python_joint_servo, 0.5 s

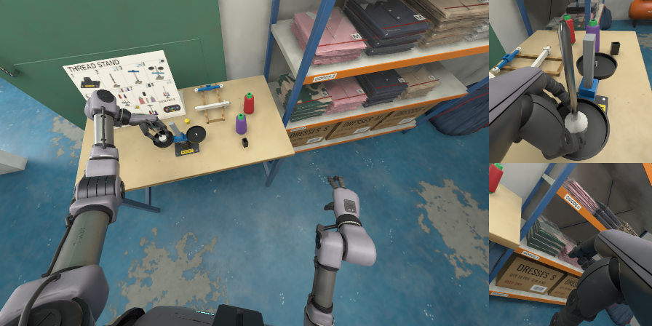R joints -22 1 137 -5 -53 4, 407 -290 119, 42 -6 -90, 90 -5 43, 96, tips 15 -12 123, 26 105 124, 5 106 125, -11 40 66, -27 38 59. L joints 44 35 53 68 -98 -37, 553 443 110, -31 -36 -88, -82 57 5, 17, tips 16 -25 124, 22 -69 126, 5 -45 63, -12 -43 56, -28 -40 51. Torso joints 369. Base. Head 9 67. Camera 218 9 738, 39 6 -92, 16 -99 0
right.servo_j([-0.383, 0.020, 2.392, -0.094, -0.928, 0.075])
right.gripper.move(0.096)
right.move_thumb(0.015, -0.012, 0.123)
right.move_index(0.026, 0.105, 0.124)
right.move_middle(0.005, 0.106, 0.125)
right.move_ring(-0.011, 0.040, 0.066)
right.move_little(-0.027, 0.038, 0.059)
left.servo_j([0.764, 0.604, 0.930, 1.181, -1.702, -0.652])
left.gripper.move(0.017)
left.move_thumb(0.016, -0.025, 0.124)
left.move_index(0.022, -0.069, 0.126)
left.move_middle(0.005, -0.045, 0.063)
left.move_ring(-0.012, -0.043, 0.056)
left.move_little(-0.028, -0.040, 0.051)
torso.move(0.369)
base.move(0.000, 0.000, 0.000)
head.move(0.160, 1.163)

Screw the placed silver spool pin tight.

right.servo_j([-0.384, 0.022, 2.392, -0.093, -0.928, 0.076])
right.move_thumb(0.015, -0.012, 0.124)
right.move_index(0.026, 0.106, 0.125)
right.move_ring(-0.012, 0.040, 0.065)
left.servo_j([0.768, 0.602, 0.924, 1.178, -1.705, -0.653])
left.gripper.move(0.025)
left.move_thumb(0.016, -0.019, 0.124)
left.move_index(0.022, -0.074, 0.126)
left.move_middle(0.005, -0.044, 0.069)
left.move_ring(-0.012, -0.041, 0.062)
left.move_little(-0.027, -0.038, 0.056)
